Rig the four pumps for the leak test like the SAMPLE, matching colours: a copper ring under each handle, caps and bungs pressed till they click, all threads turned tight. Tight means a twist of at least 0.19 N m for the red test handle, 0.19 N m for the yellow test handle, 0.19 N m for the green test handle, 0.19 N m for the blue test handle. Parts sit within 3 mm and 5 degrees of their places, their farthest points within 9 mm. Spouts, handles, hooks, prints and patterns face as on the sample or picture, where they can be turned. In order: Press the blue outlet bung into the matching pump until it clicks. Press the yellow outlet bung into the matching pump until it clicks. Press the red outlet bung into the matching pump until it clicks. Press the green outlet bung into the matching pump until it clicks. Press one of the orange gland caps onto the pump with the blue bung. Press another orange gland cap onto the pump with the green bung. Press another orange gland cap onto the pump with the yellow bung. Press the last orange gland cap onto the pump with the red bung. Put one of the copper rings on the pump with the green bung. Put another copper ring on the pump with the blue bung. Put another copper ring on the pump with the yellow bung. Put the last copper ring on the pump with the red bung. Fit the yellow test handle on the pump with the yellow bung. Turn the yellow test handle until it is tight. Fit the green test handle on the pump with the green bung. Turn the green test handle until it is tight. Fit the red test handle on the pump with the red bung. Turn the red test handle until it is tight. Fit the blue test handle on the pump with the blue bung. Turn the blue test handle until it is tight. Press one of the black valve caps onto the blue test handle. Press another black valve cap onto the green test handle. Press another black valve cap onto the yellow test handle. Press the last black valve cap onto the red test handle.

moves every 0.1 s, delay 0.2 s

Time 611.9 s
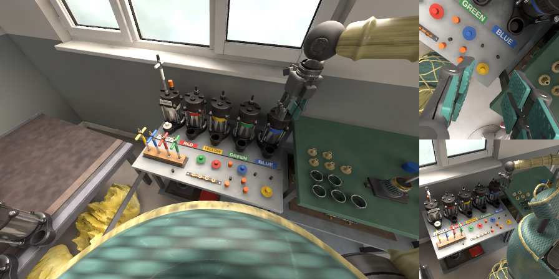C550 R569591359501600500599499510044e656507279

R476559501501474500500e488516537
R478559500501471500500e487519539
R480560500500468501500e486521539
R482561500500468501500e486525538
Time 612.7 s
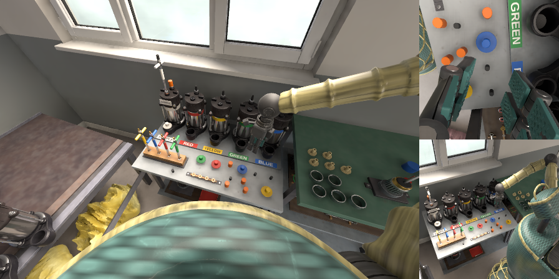C550 R551643360500600500561500579044e644522311

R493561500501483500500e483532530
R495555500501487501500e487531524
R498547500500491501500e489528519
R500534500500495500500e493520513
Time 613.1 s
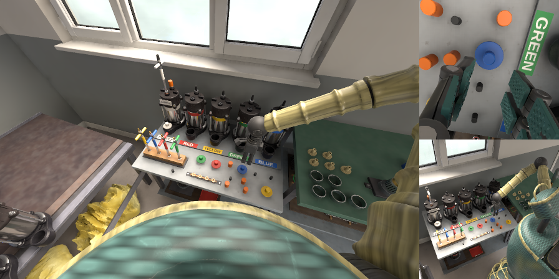C550 R547669360500600500535500593044e636534326

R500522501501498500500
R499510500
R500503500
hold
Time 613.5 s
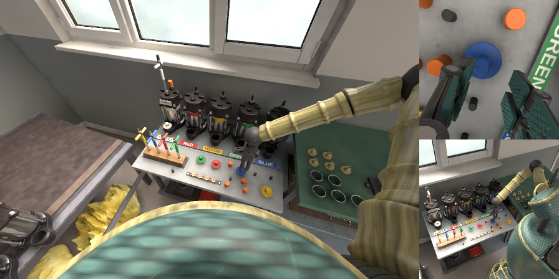C550 R547683360500600500529500596044e633544333

hold
R498495498500504500500
R497491497500509500500
R495491495500519500500e503499497
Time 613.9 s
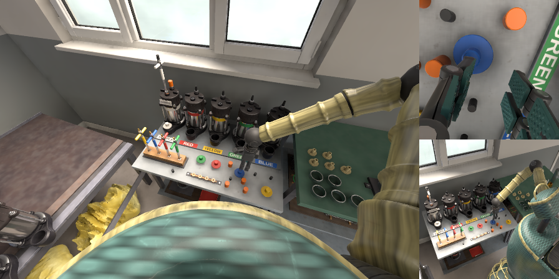C550 R547683360500600500530500595044e632545333

R494495493500527500500e503504498
R493499491500529500500e502506500
R493501491500526500500e499506502
R493505492500516500500e497508504
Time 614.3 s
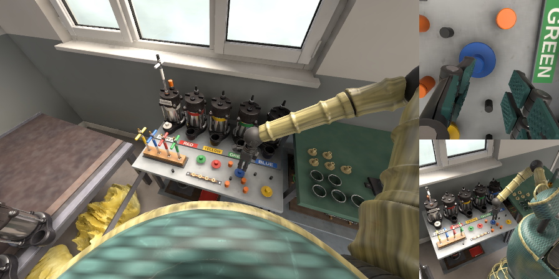C550 R545680358500600500558500582044e634544332

R494509494500506500500e496509505
R497507497
R499502499
hold
